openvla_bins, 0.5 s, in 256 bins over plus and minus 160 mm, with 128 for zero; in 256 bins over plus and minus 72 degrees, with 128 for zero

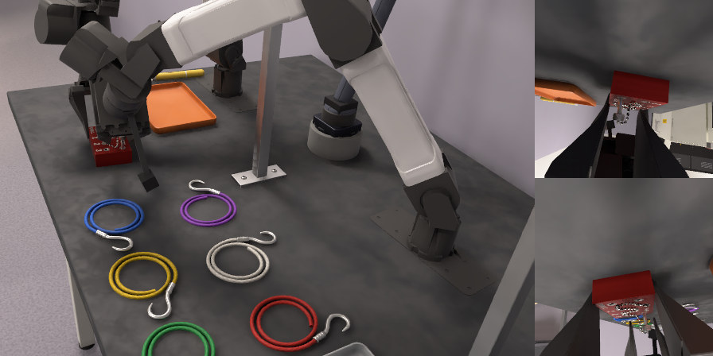R -294 -86 992, 14 99 0, 92 -13 37, 60. L -249 -65 919, -36 11 93, -92 13 -37, 32. Camera 1274, 9 -83 -55

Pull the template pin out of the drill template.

128 128 128 128 128 128 187 131 128 130 129 130 127 21
